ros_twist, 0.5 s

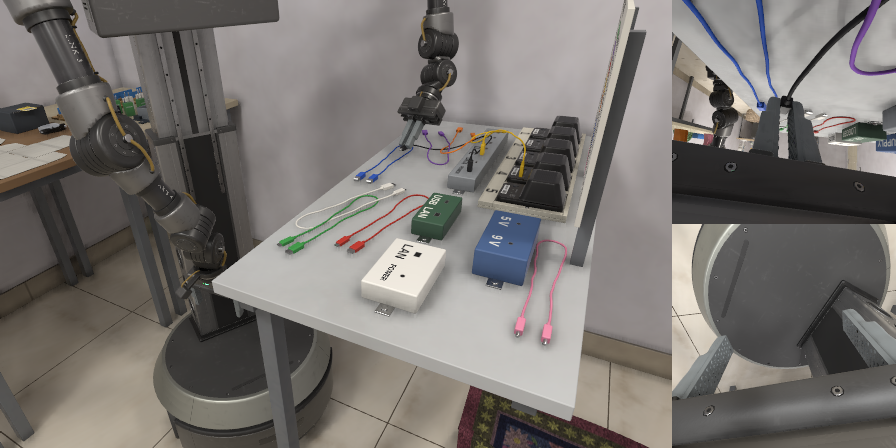R 130 -71 506, -20 6 -98, -76 -64 11, 110. L 207 467 851, 24 -68 -69, 96 29 5, 10. Base. Camera 1084 -253 1239, -76 43 -48, 51 86 -4

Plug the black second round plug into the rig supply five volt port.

right_twist: {linear: {x: 0.000, y: 0.000, z: 0.000}, angular: {x: 0.00, y: 0.00, z: 0.00}}
right_gripper: {position: 0.110}
left_twist: {linear: {x: 0.091, y: -0.182, z: -0.011}, angular: {x: 0.15, y: -0.19, z: -0.15}}
left_gripper: {position: 0.000}
cmd_vel: {linear: {x: 0.000, y: 0.000}, angular: {z: 0.000}}
